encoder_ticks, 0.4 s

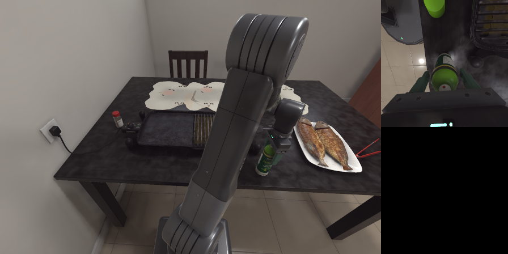R joints 37 32 92 0 56 51, 389 -325 125, 0 0 -100, 100 4 0, 76. Torso joints 380. Base. Head 2 40. Camera -84 1 671, 76 3 -65, 3 -100 0
2464,2413,3093,2048,2685,2627,76,380,0,0,2048,2069,2505

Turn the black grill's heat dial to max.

2464,2390,3078,2048,2723,2628,76,380,0,0,2048,2067,2505
